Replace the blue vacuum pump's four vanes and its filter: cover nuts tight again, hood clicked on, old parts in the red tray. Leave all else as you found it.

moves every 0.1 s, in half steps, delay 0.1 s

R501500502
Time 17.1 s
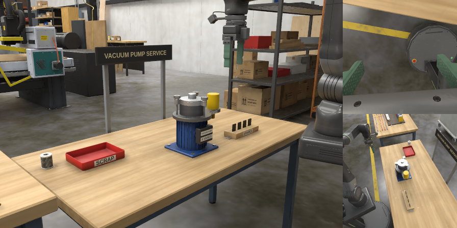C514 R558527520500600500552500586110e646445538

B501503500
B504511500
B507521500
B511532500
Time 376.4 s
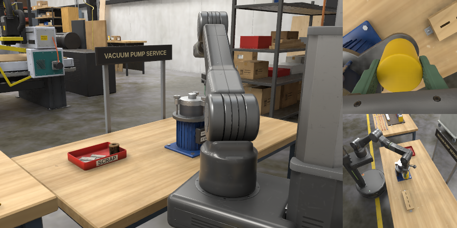C514 R556578617500600501596500529057e540495529

R500524500
R500526500
R500530500
R500532500
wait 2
R500522500
R500514500
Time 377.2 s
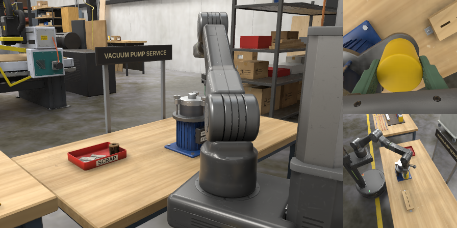C514 R556578617500600501596500529057e540495529

R500504500
R500496500
R500494500
hold
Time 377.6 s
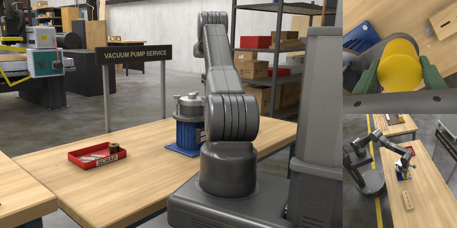C514 R556578617500600501596500529057e540495528

hold
R500498497500500500500
hold
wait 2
R500498497500500500527
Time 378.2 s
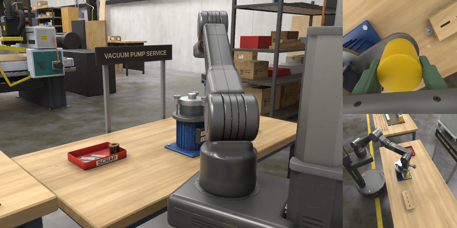C514 R556578617500600501596500529057e540494528

hold
hold
hold
hold
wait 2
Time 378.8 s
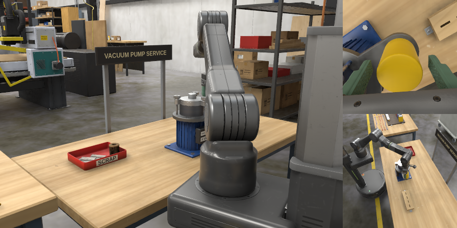C514 R556578617500600500596500529084e540494528

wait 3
R499476498
R500454500
R502444499
R501446494500500500516
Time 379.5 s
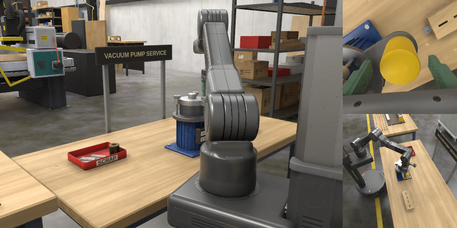C514 R556572617500600501596500529084e540493528

R499442486
R498432477
R499422471
R497420470
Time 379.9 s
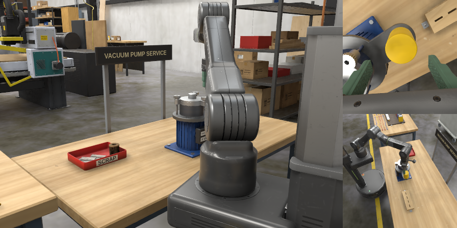C514 R555559614500600500596500529092e540487524

R498434474
R500456483
R500480490
hold
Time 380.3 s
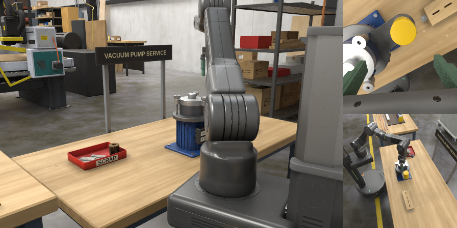C514 R555547610500600501596500529100e540480518

R500498497
hold
hold
hold
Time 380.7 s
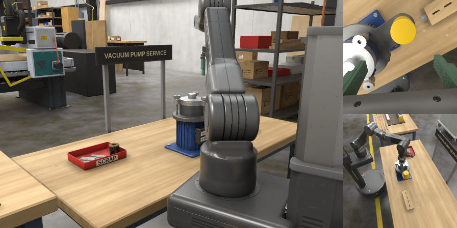C514 R555547610500600500596500529100e540480518

hold
hold
hold
hold
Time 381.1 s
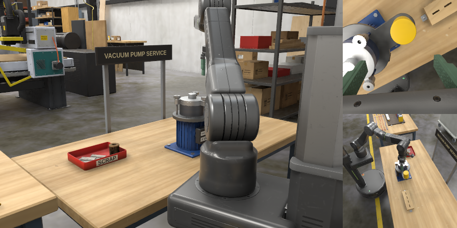C514 R555547610500600500596500529100e540480518

done
